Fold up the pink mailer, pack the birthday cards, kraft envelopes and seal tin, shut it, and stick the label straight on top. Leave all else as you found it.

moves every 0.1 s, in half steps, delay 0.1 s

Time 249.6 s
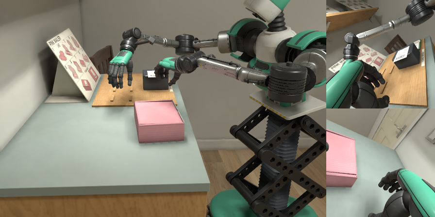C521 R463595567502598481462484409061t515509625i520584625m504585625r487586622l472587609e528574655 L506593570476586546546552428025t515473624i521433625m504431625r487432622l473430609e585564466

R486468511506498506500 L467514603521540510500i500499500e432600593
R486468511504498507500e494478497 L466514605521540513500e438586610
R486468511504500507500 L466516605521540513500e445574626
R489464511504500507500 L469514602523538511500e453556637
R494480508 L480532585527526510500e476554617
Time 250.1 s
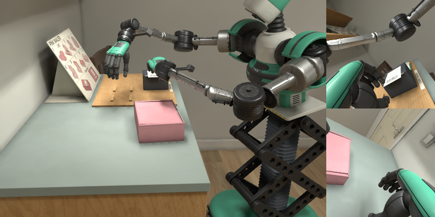C521 R459587570496599486463485408061t515509625i520584625m504585625r487586622l472587609e527569653 L498596598490573568514568428027t515474624i521432625m504432625r487432622l473430609e568587492

R496490504 L487544561527512507500
R499496499501500501500 L494536531518502504500
hold
hold
hold
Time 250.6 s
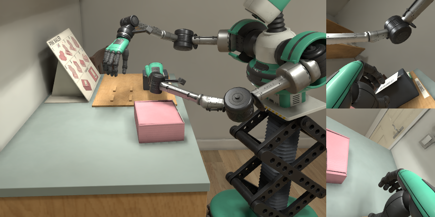C521 R458585570495599487464486408061t515509625i520584625m504585625r487586622l472587609e526567653 L495603609494561579505579439027t515474624i521432625m504432625r487432622l473430609e566598511

L499502521t500498500i500502500m500503500r500503500l500502500
L497504540i500501500m500501500l500503500e489490528
L497504545t501491498i500505499m500502499e487482530
L497504537t500499500i500501500m500501500e487480521
L499502530t500494499i500503500m500502500e490484518
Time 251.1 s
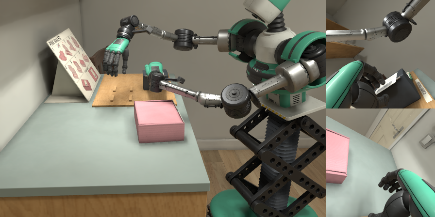C521 R458585571495599487464486408061t515509625i520584625m504585625r487586622l472587609e526567653 L495603616494562579505579439019t516469623i521435625m504434625r487435622l473432609e564596515

L499502524t499503501i500500501e493490516
Lt500498500i500502500
L500500506t500504501i500499500
Lm500499501
Lt500499500i500503500m500502500r500503500l500503500
Lt500496500i500505500m500505500r500505500l500505500
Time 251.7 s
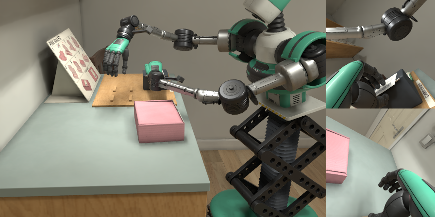C521 R458585570495599487464486408061t515509625i520584625m504585625r487586622l472587609e526567653 L494604620494562578505579439019t515469624i521436625m504436625r487435622l473433609e563593518

Li500505500m500505500r500505500l500505500
Lt500497500i500505500m500505500r500505500l500505500
Lt500496500i500505500m500505500r500505500l500505500
Li500505500m500505500r500506500l500505500
Lt500496501i500500499m500500499r500506500l500505500
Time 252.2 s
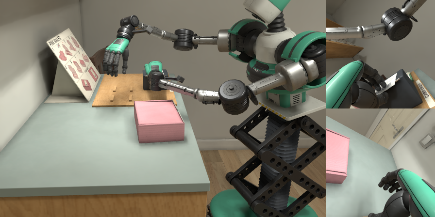C521 R458585570495599487464486408061t515509625i520584625m504585625r487586622l472587609e526567653 L495604620494562579505579439008t515465624i521442626m504442626r487442622l472440609e563593518

Lt500497499i500503499m500502499r500505500l500505500
Lt501489496i499507497m500504498l500504500
Lt502482492i499511496m500506498r501504498
Lt502482492i499511496m500507497r501506497
Lt501485494i499512496
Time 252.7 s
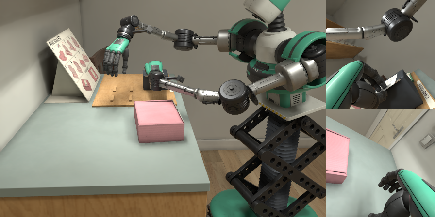C521 R459585570495599487464486408061t515509625i520584625m504585625r487586622l472587609e526567653 L495603620493561579505579439002t516461624i521445625m504443625r487446623l472447609e563593518

Lt501488496m501507497
Lt502488495
hold
L499506499499500499500
L500500492506500500500e501504493
L501492482514500500500e504508484
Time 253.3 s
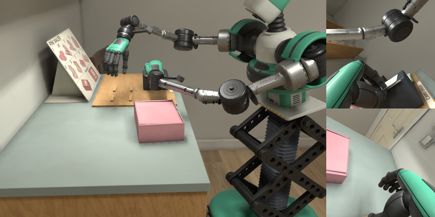C521 R459585571495599487464486408061t515509625i520584625m504585625r487586622l472587609e526567653 L495603620494560579505580440000t516459623i521446625m504445625r487447622l472447609e563593518

L501480473518500501500t502486494i500512495l500501500e507508476
L501466462518498501500
L504458459518498501500
L509458460517498500500t501488496r500501500e518526476
R500500503 L516464445513492501500e533536453
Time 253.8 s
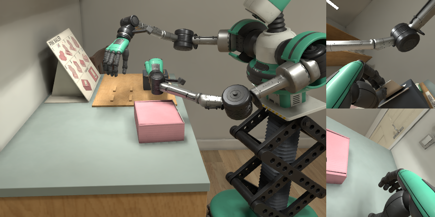C521 R459585570495599487464486408061t515509625i520584625m504585625r487586622l472587609e526567653 L495595613492547588504588453000t516458622i522448625m504447624r488452620l472448609e565596513

L523472424507484501500
L528480407504476501500t501487495m500505498l500501500
L531484404504474501500e568542415
L531486404504474501500e576546432
L530486405504476501500
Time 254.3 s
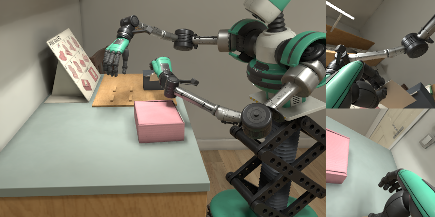C521 R458585570495599487464486408061t515509625i520584625m504585625r487586622l472587609e526567653 L501589592476542587511591459000t516458623i522448625m504447624r488452620l472449609e577605495

L530486405504476501500
L531486407504476501500
L531486407504474501500e578502439
L530486408504474501500e581496442
R507500499500498500500 L527488411504468501500
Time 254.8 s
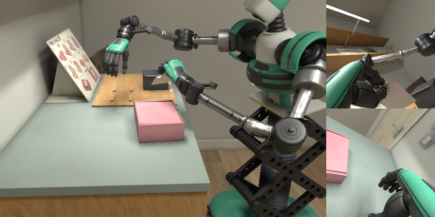C521 R458585571495599487464486408061t515509625i520584625m504585625r487586622l472587609e526567653 L507586569458539581518592465000t516458623i522448625m504447624r488452620l472449609e597610478

R511500497500496500500 L524492417503462503500
R518502496501494499500 L518498431501458501500i498511496m500506497
R524502496503494500500 L511502446501454501500
R528504494503492500500 L507504459503452503500
R530504493503490500500 L504506467501452504500
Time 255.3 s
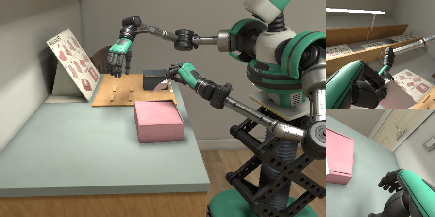C521 R463585569495599488468487406061t515509625i520584625m504585625r487586622l472587609e527568654 L511585548429537560528593476000t515458623i521448625m504447624r488452620l472449609e618609468

R530504493503490497500 L501506470500452503500e524496493
R530502493503492497500 L500506472500452503500e514502500
R528504492503492497500 L500508472501452501500
R531504492503490500500 L501506473503452503500
R531504492503490500500 L500508475503452503500e499542535
